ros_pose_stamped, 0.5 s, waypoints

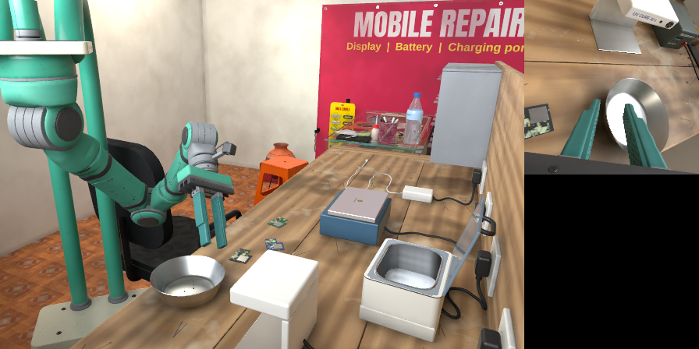R 306 322 78, 74 -6 -67, 31 -85 42, 34. Camera 1073 165 487, -90 31 -32, 33 95 0
pose: {position: {x: 0.3058, y: 0.3217, z: 0.0779}, orientation: {x: 0.882, y: 0.234, z: 0.385, w: 0.137}}
gripper: {position: 0.0335}

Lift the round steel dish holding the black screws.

pose: {position: {x: 0.3383, y: 0.3180, z: 0.0322}, orientation: {x: 0.882, y: 0.234, z: 0.385, w: 0.137}}
